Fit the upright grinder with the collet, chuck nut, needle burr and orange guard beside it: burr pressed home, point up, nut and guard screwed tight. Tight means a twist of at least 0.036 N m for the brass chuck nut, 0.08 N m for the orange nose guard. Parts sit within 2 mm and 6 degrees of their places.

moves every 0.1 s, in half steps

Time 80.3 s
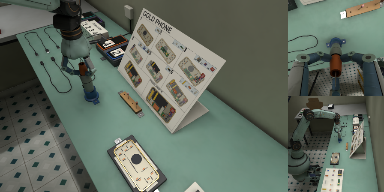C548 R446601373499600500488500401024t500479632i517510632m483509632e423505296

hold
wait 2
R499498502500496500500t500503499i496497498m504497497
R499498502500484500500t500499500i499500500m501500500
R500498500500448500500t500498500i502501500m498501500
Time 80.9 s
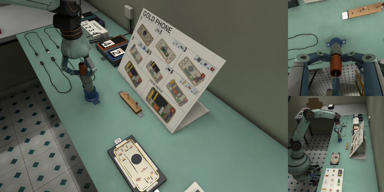C548 R446600373499600500498500400026t500478632i518511632m482510633e423505296

R500498500500410500500t500496500i503501500m497502500
R500500500500392500500
R500500500500388500500
R500500500500390500500m498501500
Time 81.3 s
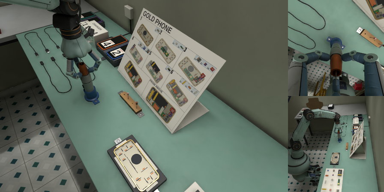C548 R446600373500600500570500429032t500475632i520512632m480511632e423505296

R500500500499390502500i501501500
R500500500499388502500
R500500500502390501500
R500500500502388501500
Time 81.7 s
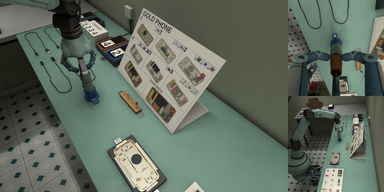C548 R446600373500600500600500504034t500475632i521512632m479512632e423505296

R500500500500390500500
R500500500500390500500
R500500500499388502500
R500500500499388502500
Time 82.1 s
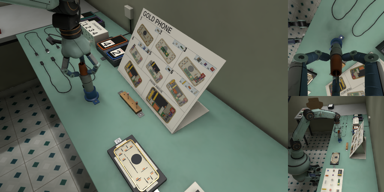C548 R446600373500600499564500577034t500475632i521512632m479512632e423505296

R500502500500390500500
R500500500500388500500
R500500500500388500500
R500500500500388500500
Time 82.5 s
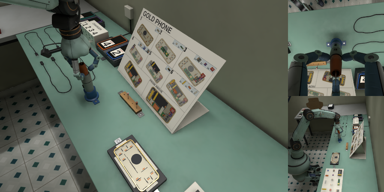C548 R446600373501600500486500599034t500475632i521512632m479512632e423505296

R500500500500388500500
R500500500500388500500
R500500500500388500500
R500500500500390500500
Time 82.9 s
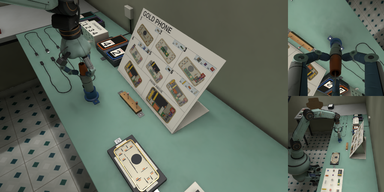C548 R446600373501600501417501555034t500475632i521512632m479512632e422505295

R500500500499390502500
R500500500499390502500
R500500500500388500500
R500500500502388501500
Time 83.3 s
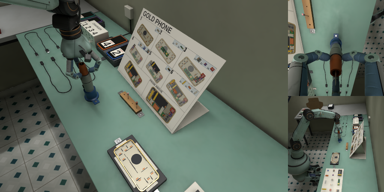C548 R446600373500600501403500476034t500475632i521512632m479512632e423505296

R500500500502390501500
R500500500500388500500
R500500500500396500500
R500500500500432500500
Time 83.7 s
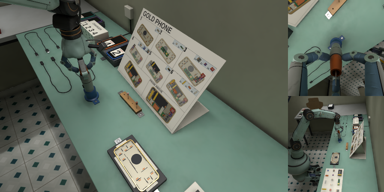C548 R446600373499600501448500415034t500475632i521512632m479512632e423505296

hold
hold
hold
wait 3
R500502500
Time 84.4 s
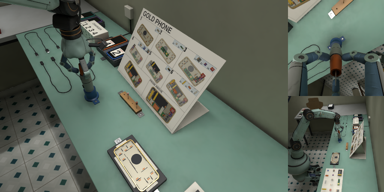C548 R446600373500600501451500413034t500475632i521512632m479512632e423505296

hold
hold
hold
R500500500500504500500t500506500i496498500m504498500
R500500500500514500500
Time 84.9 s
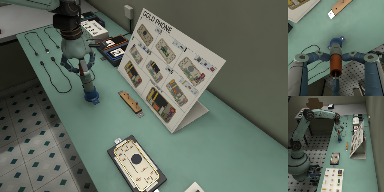C548 R446601373500600501449500414029t500478632i520512632m480511632e423505296

R500500500500550500500i496498500m504498500
R500500500500590500500t500498500i499499500m504498500
R498500499500608500500t500500499i498499499m502499499
R498500499500612500500t500503498i495497497m505497497
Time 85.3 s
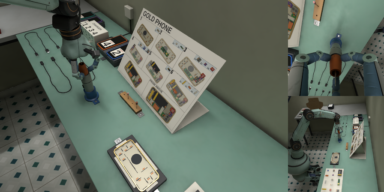C548 R446601373500600501407500463026t500478632i518510632m483511633e423505295

R500500500500610500500t500507496i491495494m507495494
R501500498498612499500i492496495m507494494
R501500498498612499500t500507497i492496496m508494495
R500498500500614500500
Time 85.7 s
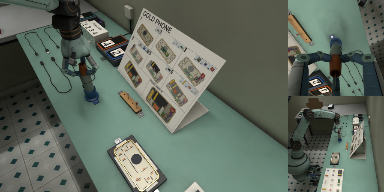C548 R446601373501600500410500545023t500479632i516510631m483510632e423505296

R501498498500612500500i493495496
R501498498500610500500
R501500498500612500500
R501500498500612500500
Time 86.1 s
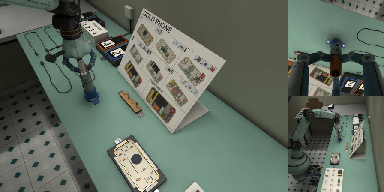C548 R446601373501600500473500596023t500480632i516510632m483510632e423505296

R499500497500614500500
R499500497498612499500
R499500497498612499500
R498500499500610500500m507492495
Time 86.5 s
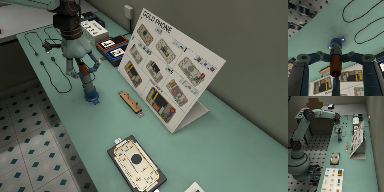C548 R446601373500600499554501584023t500480632i516510632m483511632e423505296

R498500499501612498500
R498500499501612498500
R498500499500612500500
R498500499500612500500
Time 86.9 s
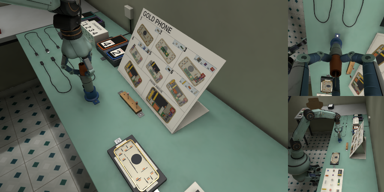C548 R446601373500600499599500516023t500480632i516510632m483510632e423505296

R498500499500612500500
R498500499500610500500
R498500499500612500500
R498500499500612500500
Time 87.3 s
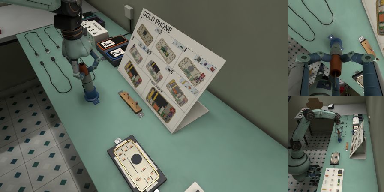C548 R446601373499600500579501438023t500480632i517510632m483510632e423505296

R498500499498612499500
R497500501498614499500
R497500501501612498500
R497500501501604498500
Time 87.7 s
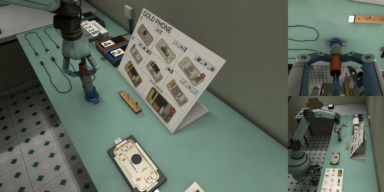C548 R446601373499600501507501400023t500480632i517510632m483510632e423505296

R499500502500566500500
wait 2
R500498500500500500500
hold
Rt500505497i495496497m505494496
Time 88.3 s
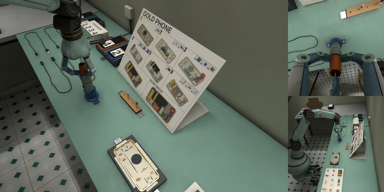C548 R446601373499600501487501401023t500480632i517510632m483510632e423505295

R499500502500496500500t500502499i498499499m502498499
R499500502500484500500t500499500i501501500m499501500
R500500500500444500500t500497500i503501500m497502500
R500500500500404500500t500496500i503501500m497502500
